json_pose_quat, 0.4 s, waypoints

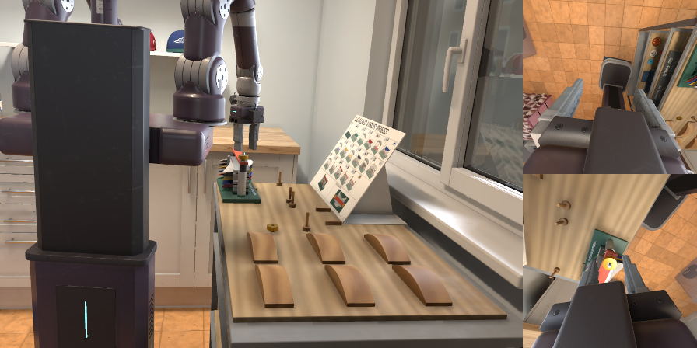R 337 -294 190, 1 0 -100, -66 75 -1, 46. L 393 130 289, 0 0 -100, 0 -100 0, 94. Base. Camera -1091 -337 455, 97 -1 -24, 1 -100 6
{"right": {"position": [0.337, -0.294, 0.190], "rotation": [0.005, -0.354, 0.935, -0.004], "gripper": 0.046}, "left": {"position": [0.393, 0.130, 0.289], "rotation": [0.001, -1.000, 0.000, 0.002], "gripper": 0.094}, "base": [0.000, 0.000, 0.000]}

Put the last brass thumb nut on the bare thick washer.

{"right": {"position": [0.269, -0.320, 0.171], "rotation": [0.001, -0.604, 0.797, -0.001]}, "left": {"rotation": [0.001, -1.000, 0.000, 0.000]}}
